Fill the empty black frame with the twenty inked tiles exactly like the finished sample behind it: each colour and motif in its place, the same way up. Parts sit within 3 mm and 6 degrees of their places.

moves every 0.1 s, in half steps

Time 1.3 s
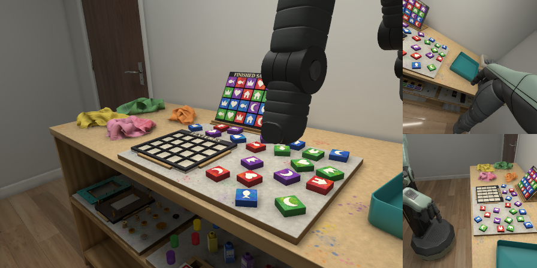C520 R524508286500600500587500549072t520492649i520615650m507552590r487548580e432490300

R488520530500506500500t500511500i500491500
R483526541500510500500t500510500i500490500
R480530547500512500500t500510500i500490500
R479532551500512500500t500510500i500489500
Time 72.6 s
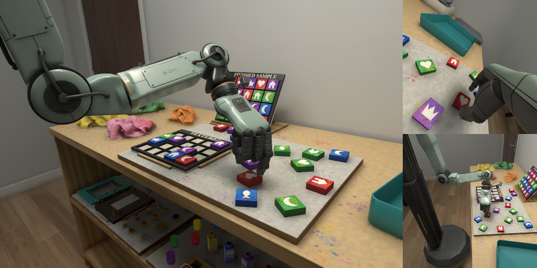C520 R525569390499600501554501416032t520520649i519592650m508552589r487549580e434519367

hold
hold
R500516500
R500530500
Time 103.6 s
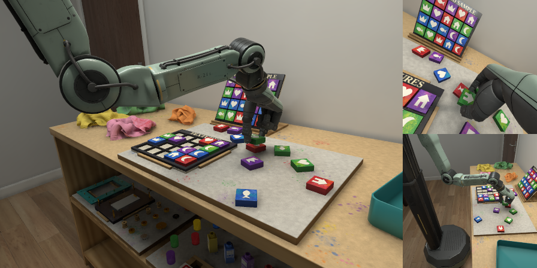C520 R534567432484599502572510569024t520526649i519586650m508553580r486550571e447515371

R428500524495420503500
R423500525495416505500
R421500525495412505500
R419502524493412503500
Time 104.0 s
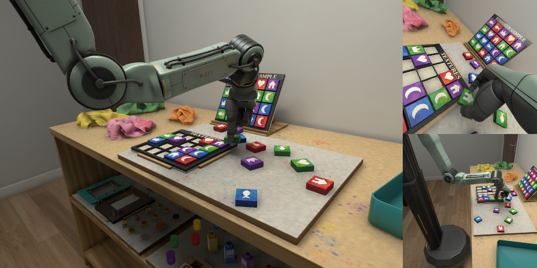C520 R517567437486598488516514598024t520526649i519586650m508553580r486550571e449514373

R417502524494412501500
R417500526494412501500
R422502523494418499500
R428504520496426499500
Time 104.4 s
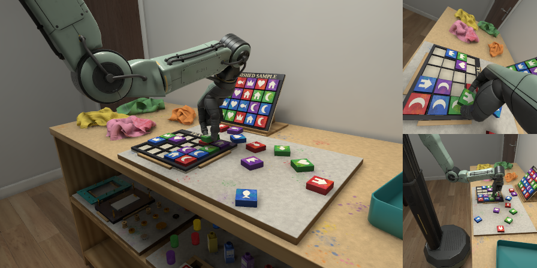C520 R500567441500598478454519587024t520526649i519586650m508553580r486550571e449513379

R442504515496440501500
R463504509498462502500
R483504505500482502500
R494502501500494502500
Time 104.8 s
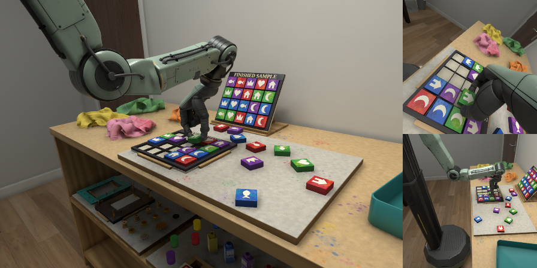C520 R492568443508597478430521568024t520526649i519586650m508553580r486550571e448512383

R500500502
hold
hold
hold
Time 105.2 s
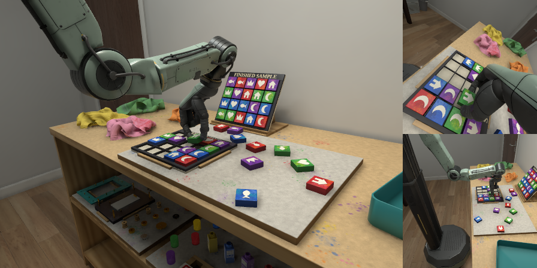C520 R492568444507597478429520568024t520526649i519586650m508553580r486550571e448512383

hold
R500498498
hold
R500498498
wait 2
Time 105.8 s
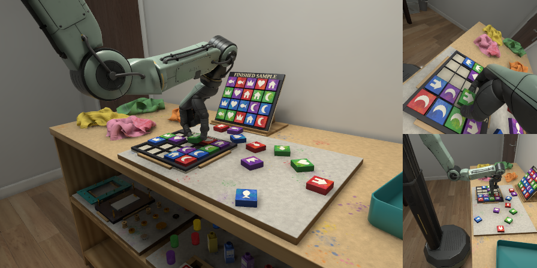C520 R492568443507597478429520568024t520526649i519586650m508553580r486550571e448512383

R500512498
R500524498498498498500
R500522498
R500512500
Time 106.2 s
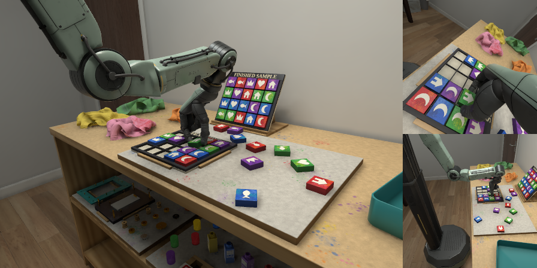C520 R492572443508597477429522567024t520526649i519586650m508553580r486550571e448512383

R500506500
R498504500
R498504500
R498504500
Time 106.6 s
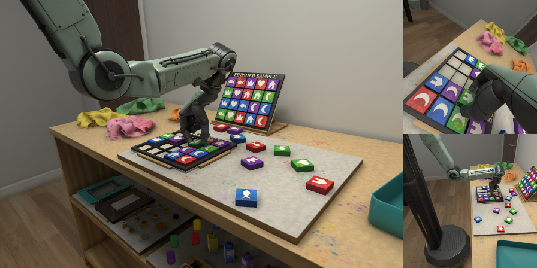C520 R492573443508597478429522567024t520526649i519586650m508553580r486550571e448512383

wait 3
Rt500503500i501497500
Rt501500500i500499500
Rt500499500i500501500
hold
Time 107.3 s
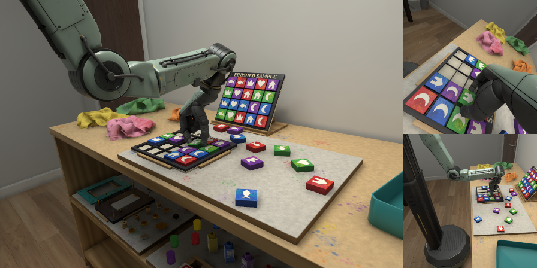C520 R492573443508597478429522567026t520525649i519587650m508553580r486550571e448513382

Rt500499500i500501500
Rt500499500i500501500
Rt500498500i500502500
Rt500498500m500500501r500500501
